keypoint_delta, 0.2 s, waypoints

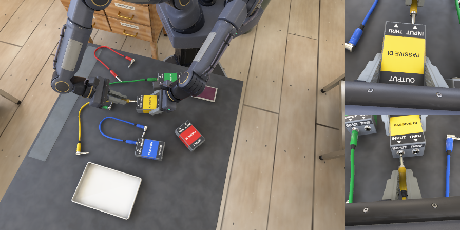R -194 736 345, 79 61 -3, -3 0 -100, 11. L -72 741 328, -64 77 1, 2 0 100, 65. Camera 766, 1 93 35, 100 -1 0

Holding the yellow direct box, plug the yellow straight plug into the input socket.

R515498497497502493498502515 L500499499499500492500500512
